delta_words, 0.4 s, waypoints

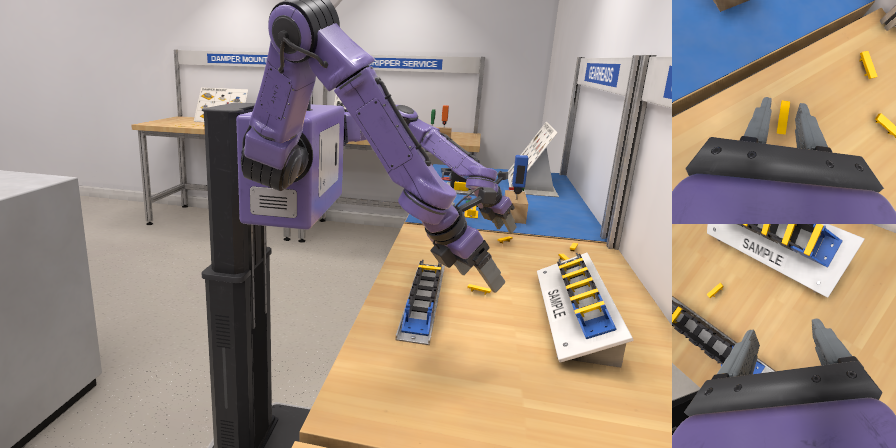R 274 376 907, 57 77 29, 45 0 -89, 75. L 532 483 1558, 53 77 36, 56 0 -83, 36. Base. Camera 537, 1 30 95, 100 -2 0

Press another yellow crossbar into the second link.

L right 3 down 30 near 3 B500500500
